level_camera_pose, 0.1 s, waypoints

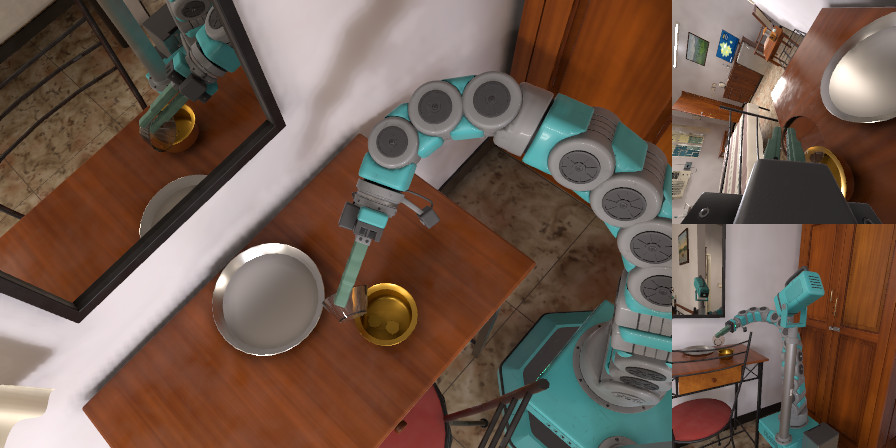R -116 792 227, -40 42 -81, -13 85 50, 8. Camera 1687, -14 91 39, 99 16 0
R471698307460542419487585550008

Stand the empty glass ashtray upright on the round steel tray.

R465699307457553427477572566000
